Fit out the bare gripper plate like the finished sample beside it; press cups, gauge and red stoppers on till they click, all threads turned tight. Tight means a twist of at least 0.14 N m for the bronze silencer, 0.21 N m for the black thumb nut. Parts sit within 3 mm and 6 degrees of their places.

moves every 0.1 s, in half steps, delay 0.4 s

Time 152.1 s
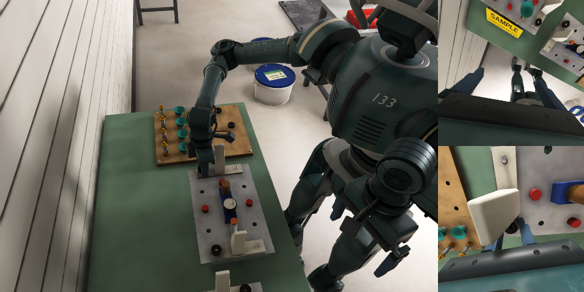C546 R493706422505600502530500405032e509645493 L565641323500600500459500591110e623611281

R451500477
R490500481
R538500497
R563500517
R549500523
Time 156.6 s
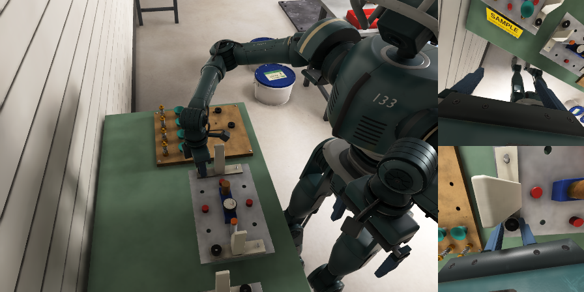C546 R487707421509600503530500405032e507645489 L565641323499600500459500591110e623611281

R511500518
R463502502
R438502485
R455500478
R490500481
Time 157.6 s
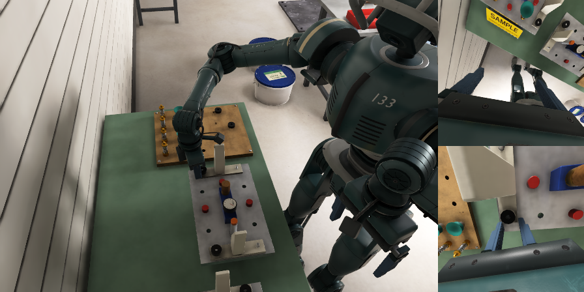C546 R487707419509600503530500405033e507645489 L565641323500600500459500591110e623611281

R437500483
R452500478
R490500481
R538500497
R563500517
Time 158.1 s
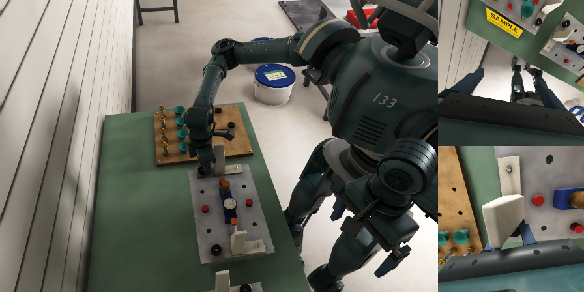C546 R492707422509600502530500405033e509645492 L565641323499600500459500591110e623611281

R555500523
R515500519
R466502502
R437502483
R446500476
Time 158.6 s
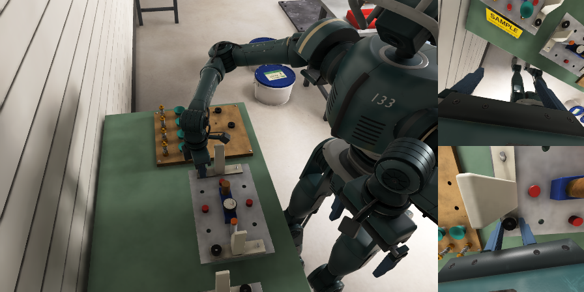C546 R494707422508600503530500405032e509645493 L565641323500600500459500591110e623611281

R483500480500502503500
R517500496496500510500
R529500515495500517500
R529500518498500509500
R515498508
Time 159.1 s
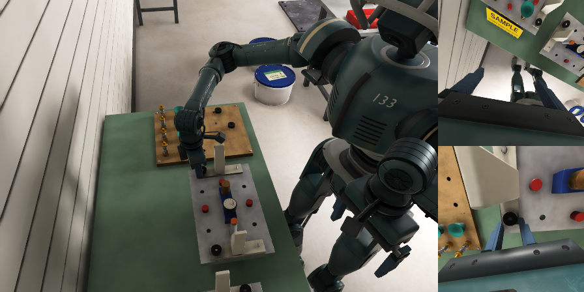C546 R486707420509600503530500405032e507645488 L565641323500600500459500591110e623611281

R501500501500500500500
hold
R500500500500492500500
R500500500500456500500
R500500500500422500500
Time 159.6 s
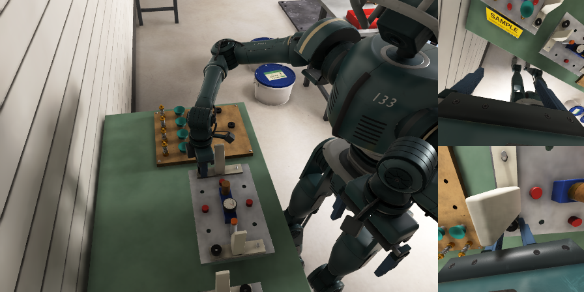C546 R491707421500600500530500405032e509645493 L565641323499600500459500591110e623611281

R500500500500440500500
hold
hold
R500500500500500500487
hold
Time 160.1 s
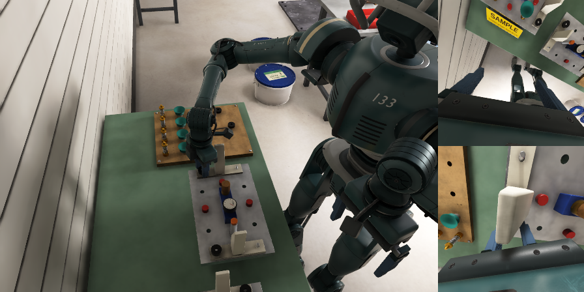C546 R490707421501600500563500422032e509644493 L565641323500600500459500591110e623611281

hold
hold
R500500500500506500500
R500500500500536500500
R500500500500568500500
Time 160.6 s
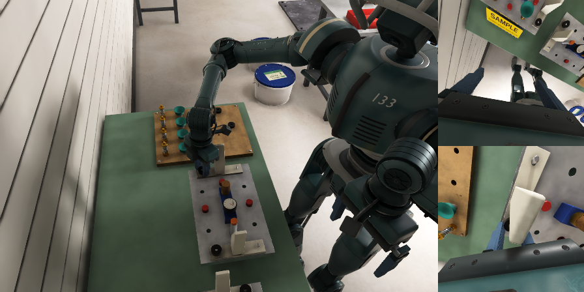C546 R490707421501600500566500425028e509644493 L565641323500600500459500591110e623611281

R499500499500582500500
R500500500500580500500
R501500499500550500500
R501500499500520500500
hold
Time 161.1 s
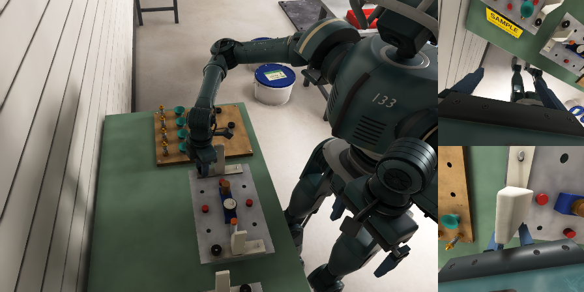C546 R490707421500600500537500407027e509645493 L565641323500600500459500591110e623611281

hold
R501500499500540500500
R501500499500572500500
R501500499499554499500
hold
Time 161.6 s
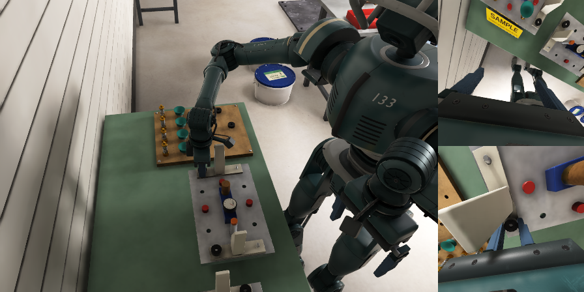C546 R490707421500600501508501400028e509646493 L565641323500600500459500591110e623611281

R499500499499504501500
hold
hold
R499500499500500500511
hold
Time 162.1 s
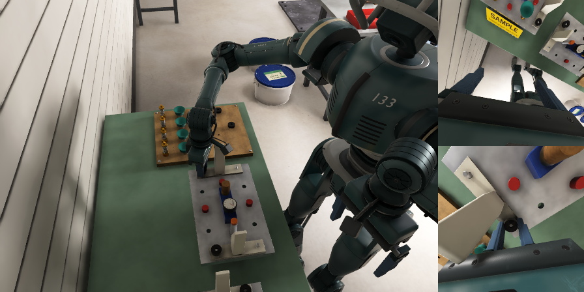C546 R491707421501600500473501404027e510647493 L565641323500600500459500591110e623611281

hold
hold
hold
hold
hold
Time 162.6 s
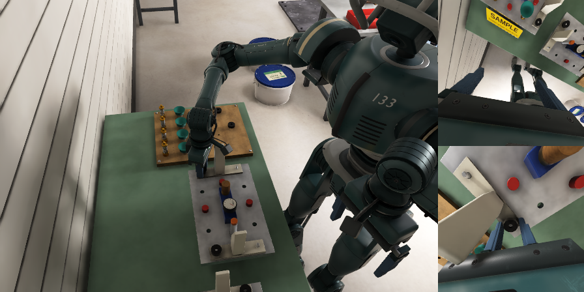C546 R490707421500600500473500404038e510647493 L565641323500600500459500591110e623611281

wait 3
R502472504
R503448511500502500500
R513456539500514500500
R523480570500526500500
R530498586500532500500
R530510589499534499500
R529518588499534499500
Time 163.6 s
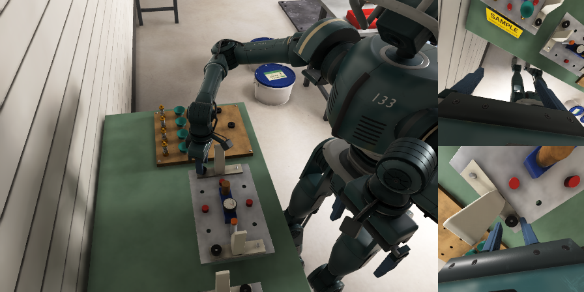C546 R491700423500600500471500404038e511644498 L565641323500600500459500591110e623611281

R530520586500534500500
R530520586501536499500
R529520588501536499500
R529522588500534500500
R530520586500534500500
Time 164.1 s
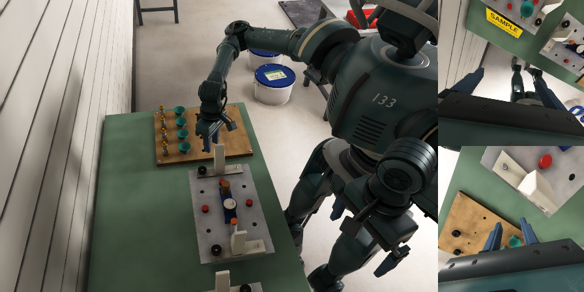C546 R498701445500600499445499416038e522638515 L565641323500600500459500591110e623611281

R530520586500536500500
R530522586500534500500
R530524586500534500500
R528528585500536500500
R524536575500534500500e533474508
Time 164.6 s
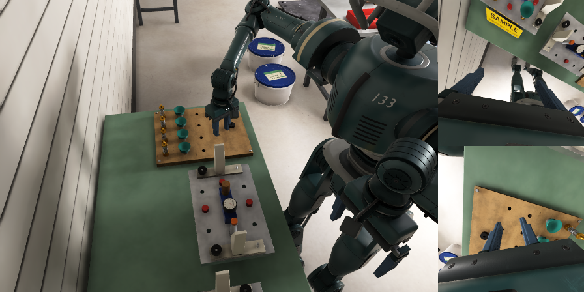C546 R507706469499600500420500440038e540624531 L565641323500600500459500591110e623611281

R520544564500530500500
R510544536500518500500
R505540512
R501522501
R500506500
